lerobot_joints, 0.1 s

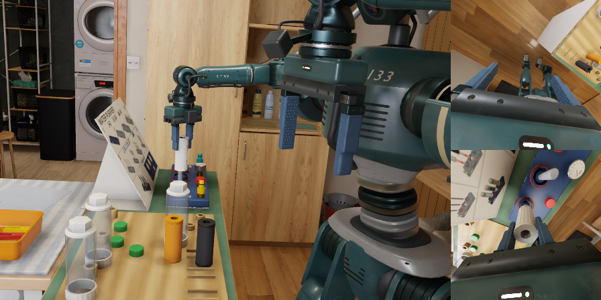R joints 93 112 -98 105 -92 86 -116, 244 -579 176, 0 0 -100, -95 -32 0, 39. L joints 139 50 -115 116 123 -91 59, 362 207 375, 0 0 -100, 0 -100 0, 110. Torso joints 478. Base. Camera 713 658 515, -43 -87 -25, -90 43 7
{"right_j1.pos": 93.5, "right_j2.pos": 112.4, "right_j3.pos": -97.5, "right_j4.pos": 105.2, "right_j5.pos": -92.2, "right_j6.pos": 86.3, "right_j7.pos": -115.8, "right_grip.pos": 35, "left_j1.pos": 139.1, "left_j2.pos": 50.5, "left_j3.pos": -114.8, "left_j4.pos": 116.4, "left_j5.pos": 122.9, "left_j6.pos": -90.7, "left_j7.pos": 59.5, "left_grip.pos": 100, "t1.pos": 478.4, "forward.pos": 0.0, "left.pos": 0.0, "turn_left.pos": 0.0}

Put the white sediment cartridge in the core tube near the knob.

{"right_j1.pos": 92.2, "right_j2.pos": 111.8, "right_j3.pos": -102.2, "right_j4.pos": 104.5, "right_j5.pos": -93.2, "right_j6.pos": 80.5, "right_j7.pos": -115.6, "right_grip.pos": 31, "left_j1.pos": 139.0, "left_j2.pos": 50.5, "left_j3.pos": -114.8, "left_j4.pos": 116.5, "left_j5.pos": 122.8, "left_j6.pos": -90.6, "left_j7.pos": 59.5, "left_grip.pos": 100, "t1.pos": 479.0, "forward.pos": 0.0, "left.pos": 0.0, "turn_left.pos": 0.0}
